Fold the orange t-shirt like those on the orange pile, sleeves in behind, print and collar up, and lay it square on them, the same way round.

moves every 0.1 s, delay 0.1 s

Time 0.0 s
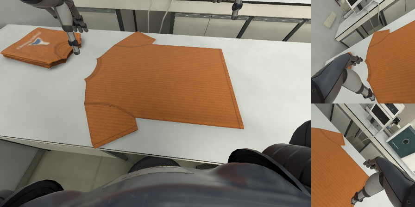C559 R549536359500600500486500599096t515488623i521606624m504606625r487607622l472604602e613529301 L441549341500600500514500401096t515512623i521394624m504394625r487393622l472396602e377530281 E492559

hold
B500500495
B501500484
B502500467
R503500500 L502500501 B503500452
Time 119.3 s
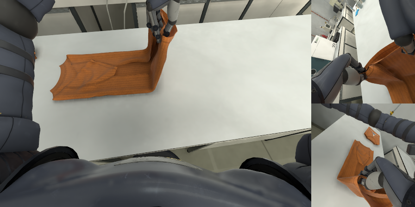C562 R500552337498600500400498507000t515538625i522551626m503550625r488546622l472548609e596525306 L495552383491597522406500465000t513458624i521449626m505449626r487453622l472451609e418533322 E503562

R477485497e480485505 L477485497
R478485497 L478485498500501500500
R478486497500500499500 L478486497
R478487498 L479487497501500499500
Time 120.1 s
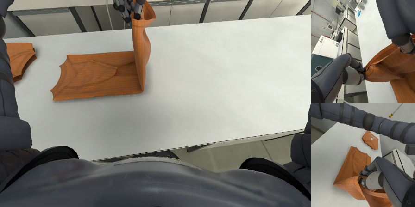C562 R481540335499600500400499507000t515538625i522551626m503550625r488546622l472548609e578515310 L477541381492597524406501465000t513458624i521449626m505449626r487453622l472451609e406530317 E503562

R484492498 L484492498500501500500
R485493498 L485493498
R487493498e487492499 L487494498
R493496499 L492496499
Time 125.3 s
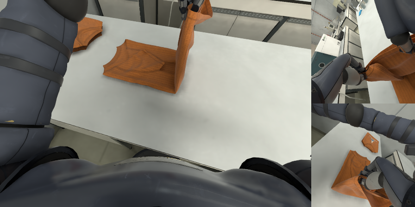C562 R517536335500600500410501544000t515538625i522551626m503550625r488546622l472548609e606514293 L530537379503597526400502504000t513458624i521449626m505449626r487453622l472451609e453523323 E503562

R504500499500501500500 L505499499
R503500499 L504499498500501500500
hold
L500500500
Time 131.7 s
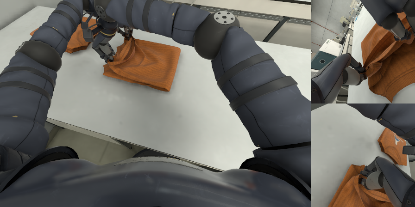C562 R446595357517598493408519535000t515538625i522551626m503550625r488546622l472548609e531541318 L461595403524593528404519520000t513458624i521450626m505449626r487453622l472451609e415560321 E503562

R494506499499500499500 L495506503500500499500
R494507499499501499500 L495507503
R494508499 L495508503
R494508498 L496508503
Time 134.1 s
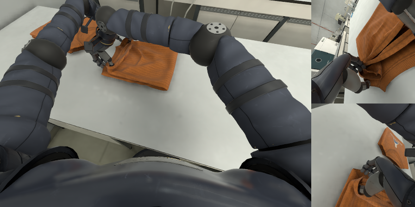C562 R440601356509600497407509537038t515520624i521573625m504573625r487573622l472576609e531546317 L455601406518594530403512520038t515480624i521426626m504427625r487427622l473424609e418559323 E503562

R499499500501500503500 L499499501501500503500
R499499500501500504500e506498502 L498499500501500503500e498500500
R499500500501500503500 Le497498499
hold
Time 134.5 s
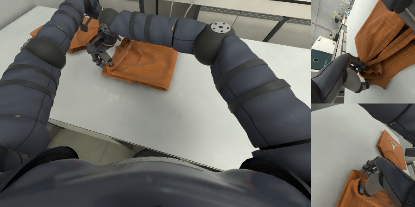C562 R439601357504600498407504537037t515520624i521573625m504573625r487573622l472576609e533546318 L454601406514594531402508520038t515480625i521427625m504427625r487427622l473424609e418558323 E503562

hold
hold
L500500500
R501497500 L500498500
R501493500 L500493500500499501500
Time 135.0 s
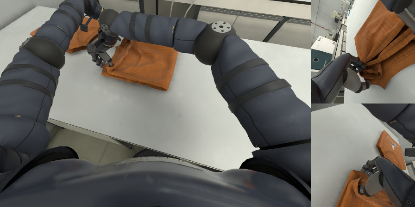C562 R439601357503600499407503537037t515520624i521573625m504573625r487573622l472576609e534546318 L454601406514594531402508520038t515480625i521427625m504427625r487427622l473424609e418558323 E503562

R500488499501500501500 L500489499
R500485499 L500487499500499502500
R500484500501500501500 L500485499500498502500
R500483500500501502500 L499483499500498502500
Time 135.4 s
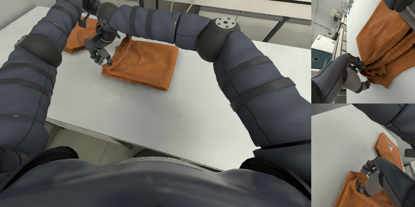C562 R439595357502600500407502537037t515520624i521573625m504573625r487573622l472576609e535544318 L454596406511594531402505519038t515480625i521427625m504427625r487427622l473424609e417556323 E503562

R501481499500502502500 L499482499500497502500
R502481498500505501500 L499482499499495501500
R503482496500507500500 L498482498498493501500
R504482494500507500500 L496481497498493501500
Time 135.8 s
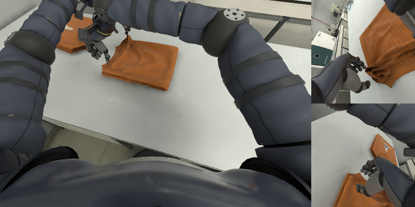C562 R440588356500600500409500541037t515520624i521573625m504573625r487573622l472576609e536540319 L453589406507595530401503513038t515480625i521427625m504427625r487427622l473424609e414553322 E503562

R505482493500507500500e506480499 L495481497498493501500
R506483492500507500500 L496482497498493501500
R507484491500507500500 L496484497498493501500
R508486490500507500500 L495485497498493501500
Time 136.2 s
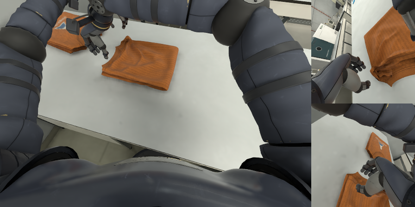C562 R442580353500600500414500551037t515520624i521573625m504573625r487573622l472576609e539532318 L451581405502596528400502502038t515480625i521427625m504427625r487427622l473424609e410550321 E503562

R508488490500506499500 L495487497499494501500
R507490491500505499500 L495489497499495501500
R505492494500503500500 L497492498499497501500
L499496499
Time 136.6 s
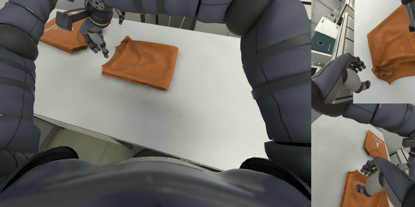C562 R445575349501600500418500558037t515520624i521573625m504573625r487573622l472576609e543526318 L449575403499597526400500493038t515480625i521427625m504427625r487427622l473424609e407548319 E503562

L500499500
hold
hold
E505499
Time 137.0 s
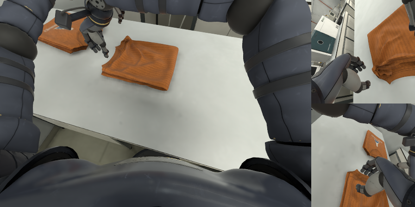C562 R445575349500600500419500558037t515520624i521573625m504573625r487573622l472576609e544526317 L449575403498597526400500493038t515480625i521427625m504427625r487427622l473424609e407547319 E503562

E522494
E549486
E582476
E611467
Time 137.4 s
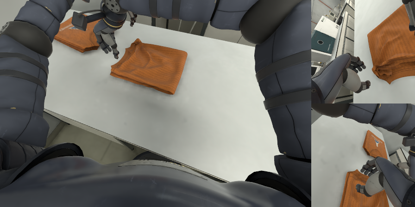C560 R459575353500600500426500567037t515520624i521573625m504573625r487573622l472576609e553526311 L469575407501597526400500505038t515480625i521427625m504427625r487427622l473424609e417548329 E510560

E635461
E651456
E658455
E655455
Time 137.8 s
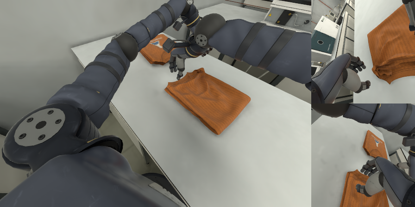C551 R529578353500600500475500597037t515520624i521573625m504573625r487573622l472576609e585529266 L567578393515597521419500559038t515480625i521427625m504427625r487427622l473424609e481550355 E543550

E642459
E621465
E592473
E558483
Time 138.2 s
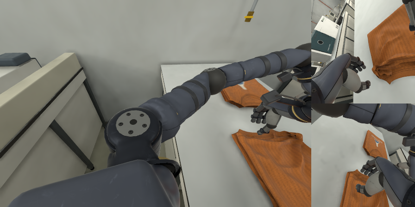C541 R592581312500600500534500594037t515520624i521573625m504573625r487573622l472576609e588532208 L645581323524597509466500594038t515480625i521427625m504427625r487427622l473424609e553553341 E577540

hold
hold
hold
hold
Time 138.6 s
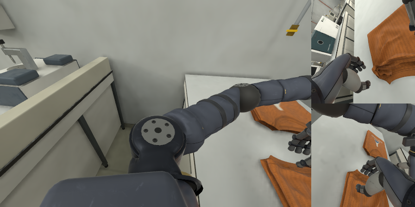C538 R602582297500600500547500588037t515520624i521573625m504573625r487573622l472576609e584533195 L657582300525597505480500598038t515480625i521427625m504427625r487427622l473424609e568554331 E586538

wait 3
E495500
E481500
E461500
E438500
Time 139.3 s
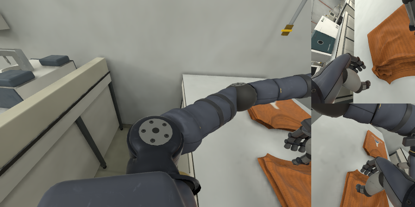C538 R601582299500600500545500589037t515520624i521573625m504573625r487573622l472576609e585533197 L655582304525597506478500598038t515480625i521427625m504427625r487427622l473424609e566554332 E585538

E415500
E394500
E374500
E357500
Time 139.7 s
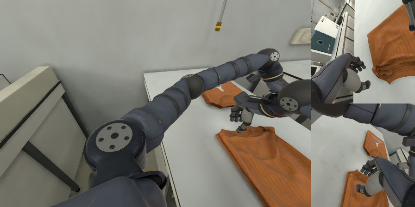C538 R567582333500600500508500600037t515520624i521573625m504573625r487573622l472576609e591533232 L616582358521597515443500582038t515480625i521427625m504427625r487427622l473424609e522554351 E562538

E342500
E330500
E321500
E316500
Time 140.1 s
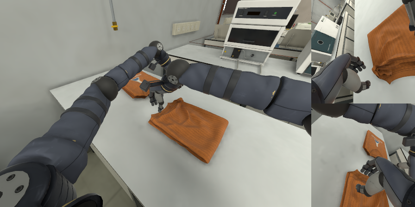C538 R486582354500600500443500582037t515520624i521573625m504573625r487573622l472576609e569533291 L508582404507597525404500527038t515480625i521427625m504427625r487427622l473424609e440554339 E523538

E314500
E316500
E321500
E329500
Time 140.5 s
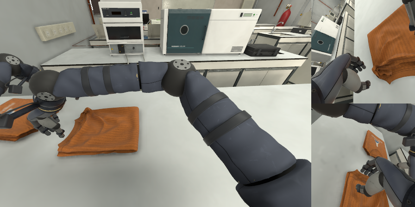C538 R401582308500600500401500516037t515520624i521573625m504573625r487573622l472576609e503533323 L380582358487597522414500450038t515480625i521427625m504427625r487427622l473424609e380554265 E477538

E341500
E355500
E373500
E392500
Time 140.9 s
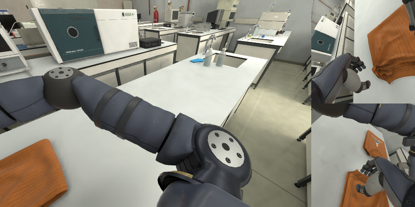C538 R374582229500600500413500450037t515520624i521573625m504573625r487573622l472576609e443533306 L326582255476597509465500406038t515480625i521427625m504427625r487427622l473424609e385554182 E438538

E414500
E437500
E461500
hold
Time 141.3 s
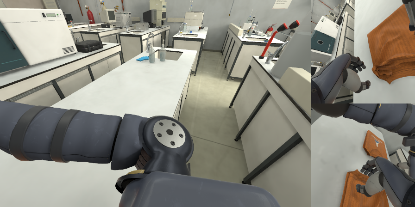C538 R383582185500600500437500422037t515520624i521573625m504573625r487573622l472576609e420533281 L328582192474597500501500400038t515480625i521427625m504427625r487427622l473424609e410554145 E417538

hold
hold
hold
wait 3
E508501
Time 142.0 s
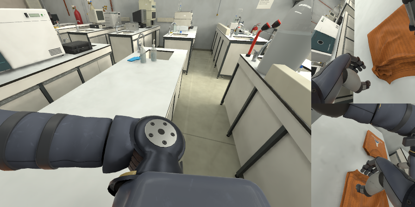C538 R385582180500600500441500420037t515520624i521573625m504573625r487573622l472576609e418533278 L330582184474597499505500400038t515480625i521427625m504427625r487427622l473424609e413554141 E414538

E528504
E557509
E589514
E617518
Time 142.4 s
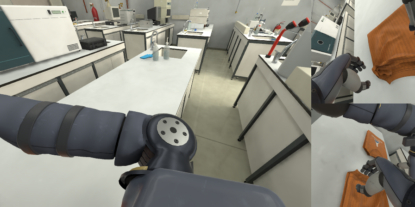C539 R379581196500600500430500429037t515520624i521573625m504573625r487573622l472576609e425532289 L325582209474597502491500400038t515480625i521427625m504427625r487427622l473424609e402554154 E422539

E639522
E655524
E662525
E660524
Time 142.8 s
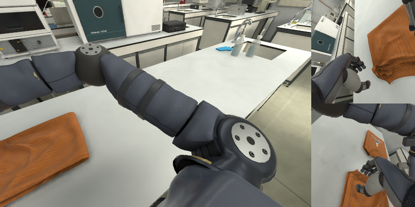C545 R380580270500600500402500481037t515520624i521573625m504573625r487573622l472576609e470530321 L343580311480597516437500423038t515480625i521427625m504427625r487427622l473424609e375552222 E457545

E650523
E632520
E608517
E577512
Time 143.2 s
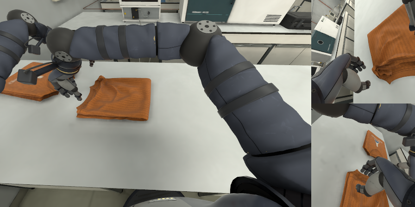C550 R426578334500600500410500543037t515520624i521573625m504573625r487573622l472576609e529529321 L420578389494597525403500475038t515480625i521427625m504427625r487427622l473424609e394550298 E493550

E545507
hold
hold
hold
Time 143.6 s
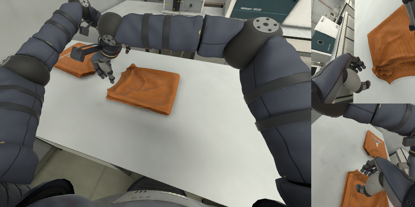C552 R449577347500600500420500560037t515520624i521573625m504573625r487573622l472576609e546528313 L454578402499597526400500496038t515480625i521427625m504427625r487427622l473424609e409550319 E505552

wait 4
R502500500500501500500 B500500501
L498500499500499500500 B500500504
R503499501 L495500499 B500500507
R503499501 L493500498500499500500 B500500509
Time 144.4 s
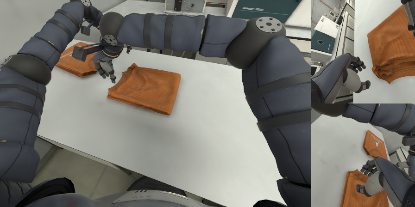C552 R449577347500600500421500561037t515520624i521573625m504573625r487573622l472576609e547528313 L454578402499597526400500496038t515480625i521427625m504427625r487427622l473424609e409550319 E505552

R505500502500501500500 L492500498500499500500 B500500511
R507500502500502500500e503500501 L493499498500498500500e493497497 B500500514
R509500503500502500500e506498500 L494499498 B500500516
R511500503500502500500e509495499 L494499498 B500500517
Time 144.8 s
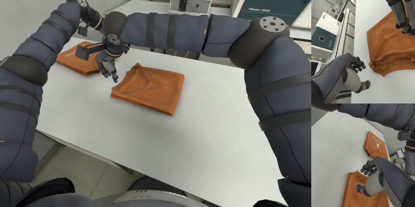C552 R451577348500600500422500562037t515520624i521573625m504573625r487573622l472576609e548528313 L452578401498597526400500494038t515480625i521427625m504427625r487427622l473424609e406550317 E505552

R514500504500503500500e511497500 L495500499 B500500518
R515500505500504500500 L496500499500499500500 B500500520
R516500505500504500500 L496500499 B500500522
R517500505500504500500 L496500499500499500500 B500500523
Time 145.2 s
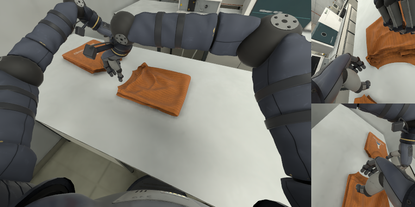C552 R457577350500600500425500566037t515520624i521573625m504573625r487573622l472576609e553527313 L449577401498597526400500493038t515480625i521427625m504427625r487427622l473424609e405550317 E505552

R518499504500504500500 L496500498 B500500523
R520499504500504500500 B500500523
R522500505500504500500 L499500499 B500500524
R522500505500505500500 B500500524
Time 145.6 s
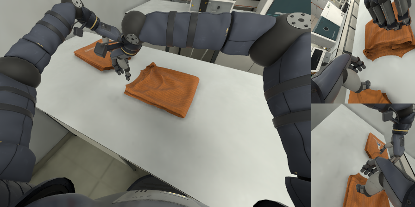C552 R464577352500600500428500570037t515520624i521573625m504573625r487573622l472576609e559526313 L447578400498597526400500492038t515480625i521427625m504427625r487427622l473424609e403550316 E505552

R521500504500505499500 B500500523
R521500503500505499500e516495496 B500500522
R522500503500504500500e517494495 L501499500 B500500522
R521499503500504500500e516497496 B500500521
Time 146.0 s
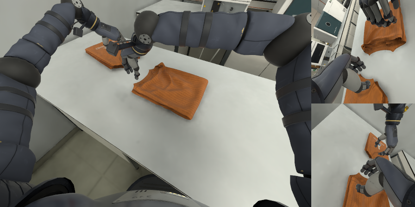C552 R474578354501600500434500575037t515520624i521573625m504573625r487573622l472576609e567526311 L447578400498597526400500492038t515480625i521427625m504427625r487427622l473424609e403550316 E505552

R520500503500504500500e515499496 L503499501 B500500520
R519500502499504500500 L504500501 B500500518
R518500502499504500500 L504500501500501500500 B500500516
R517499501500504500500 L505500501 B500500514
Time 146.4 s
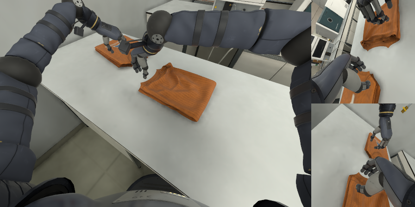C552 R483577355500600500439500579037t515520624i521573625m504573625r487573622l472576609e574524309 L448577400498597526400500492038t515480625i521427625m504427625r487427622l473424609e404550317 E505552

R516500501500503500500 L506500501500501500500 B500500512
R513500500500503500500 L506500501 B500500510
R511500500 L506500502500501500500 B500500508
R509500500500502500500 L506500502 B500500505
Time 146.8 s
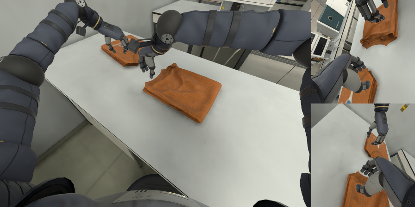C552 R490577356500600500443500582037t515520624i521573625m504573625r487573622l472576609e580524308 L450577401498597526400500493038t515480625i521427625m504427625r487427622l473424609e406550318 E505552

R508500500 L507499501500501500500
R507499500500501500500 L508499501500501500500
R505499500500501500500 L507500501500501500500
R503500500 L504500501500501500500
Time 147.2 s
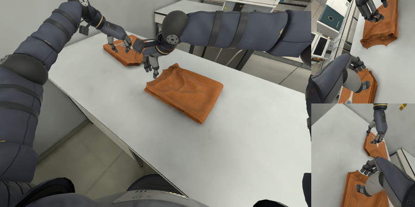C552 R493577356500600500445500583037t515520624i521573625m504573625r487573622l472576609e582524307 L453577402499597526400500495038t515480625i521427625m504427625r487427622l473424609e409549319 E505552

L501500501
R500500500
hold
hold
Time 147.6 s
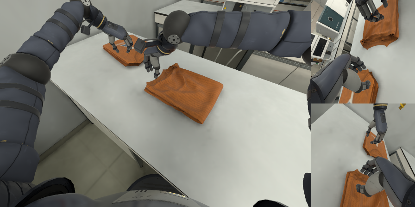C552 R494577356500600500445500584037t515520624i521573625m504573625r487573622l472576609e583524307 L454577402499597526400500496038t515480625i521427625m504427625r487427622l473424609e410549319 E505552

R505500504501500499500t500495500i500505500m500506500r500506500l500505500 L501500497500501500500t500503500i500497500m500497500r500497500l500497500
R509500509501499498500t500491500i500509500m500509500r500509500l500509500 L502500494501503499500
R512500512502499498500l501507500 L504500493501504499500
R513500514502499497500l501504500 L504501492501504499500
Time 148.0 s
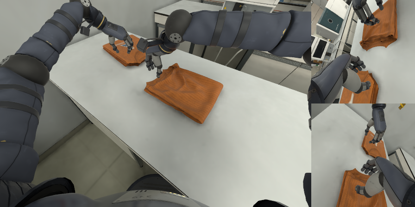C552 R496577359502600501445500583049t515515624i521579625m504580625r487580622l472582610e584525307 L455577401500596527400501499043t515482625i521425625m504424625r487424622l472422609e409550319 E505552

R515501515502499497500 L505501490502505498500
R515501517502498497500 L506501489502506498500
R515501518503498496500 L507501488502506498500
R516501520503499496500 L509502488502506498500
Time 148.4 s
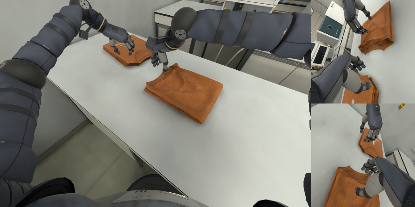C552 R503577366506600504443500582055t515512624i521582625m504582625r487582622l473584610e585526306 L458578396505596529400503506043t515482625i521424625m504424625r487424622l472421609e405552317 E505552

R516501521503499496500 L509502487502506498500
R515501522503498496500e498500501 L510503486501507498500
R514501523504498495500 L511503485501507498500
R513501524504498495500 L511503484502507498500
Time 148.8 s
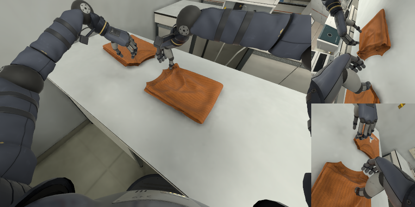C552 R509578374512599508441500581055t515512624i521582625m504582625r487582622l473584610e585527307 L461579392510595531401505515044t515482625i521424625m504424625r487424622l472421609e402555316 E505552

R512503526503498495500 L511504483502507498500
R511504528503498495500 L513505483502507497500
R511505529503497495500 L514507483501507497500
R511506530504497495500 L515508482501507497500
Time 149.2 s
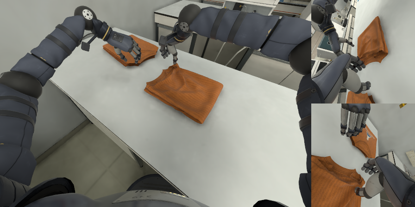C552 R515579387520597514439501579055t515512624i521582625m504582625r487582622l473584610e582529309 L468581384517593533404508526044t515482625i521424625m504424625r487424622l472421609e399559314 E505552

R510507529504498495500e485506506 L516509481501507497500e496508496
R509508526503498494500 L517510482501507496500e496508496
R508508522503498494500 L516510483501507496500
R506509519503498495500 L515510484501506497500
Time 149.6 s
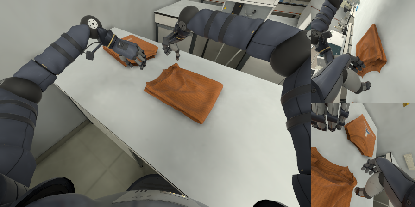C552 R520583399527594519436503577055t515512624i521582625m504582625r487582622l473584610e575533312 L475585376525591532408512537044t515482625i521424625m504424625r487424622l472421609e398563312 E505552

R504510515503498496500 L515510485501505498500
R502510511502499497500 L515511487500504499500
R500510508501499498500 L514511488500503499500
R500510507501500498500 L513511489500502499500
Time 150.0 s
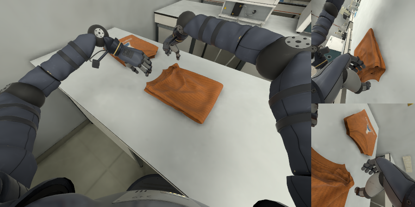C552 R521586405531592522435504575055t515512624i521582625m504582625r487582622l473584610e570536313 L481589370529591531410514542044t515482625i521424625m504424625r487424622l472421609e398567311 E505552

R499510505501500498500 L511510491499501499500
R498509503 L510508493499501499500
R500505502 L506505496
R500502501
